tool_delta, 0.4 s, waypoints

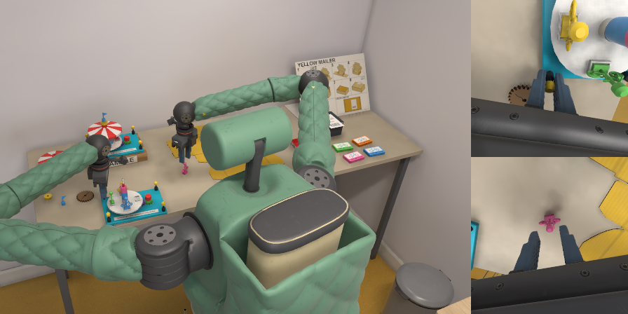R -139 1074 1494, 0 100 0, 52 0 86, 31. L -422 1113 1297, 0 100 0, 17 0 -99, 13. Camera 1155, 4 58 82, 100 -6 0

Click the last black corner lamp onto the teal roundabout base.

R500500500 L500500510500500500487
